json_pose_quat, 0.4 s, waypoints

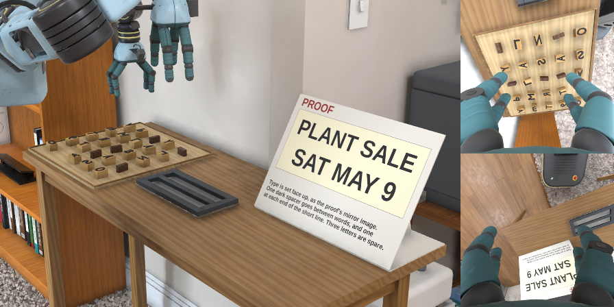R 343 -279 426, 0 0 -100, 0 100 0, 112, tips 19 -66 131, 19 66 131, -19 66 131, -19 -66 131. L 375 369 217, 0 0 -100, -98 -19 0, 84, tips 19 49 131, 19 -51 132, -19 -51 132, -19 51 132. Base. Camera 47 -1586 736, 28 90 -34, 95 -30 0
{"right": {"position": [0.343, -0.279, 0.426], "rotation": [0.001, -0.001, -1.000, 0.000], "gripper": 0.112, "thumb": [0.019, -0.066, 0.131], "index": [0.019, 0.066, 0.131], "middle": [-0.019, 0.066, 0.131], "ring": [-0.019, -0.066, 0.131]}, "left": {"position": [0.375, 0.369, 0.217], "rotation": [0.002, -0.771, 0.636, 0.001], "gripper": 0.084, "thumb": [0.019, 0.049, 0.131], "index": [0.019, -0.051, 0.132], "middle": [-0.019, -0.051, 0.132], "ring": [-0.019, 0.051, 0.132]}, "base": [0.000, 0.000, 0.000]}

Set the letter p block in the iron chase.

{"right": {"position": [0.343, -0.278, 0.425]}, "left": {"position": [0.402, 0.423, 0.177], "rotation": [0.009, -0.471, 0.882, 0.006], "gripper": 0.051, "thumb": [0.019, 0.031, 0.131], "index": [0.019, -0.033, 0.131], "middle": [-0.019, -0.033, 0.131], "ring": [-0.019, 0.033, 0.132]}}
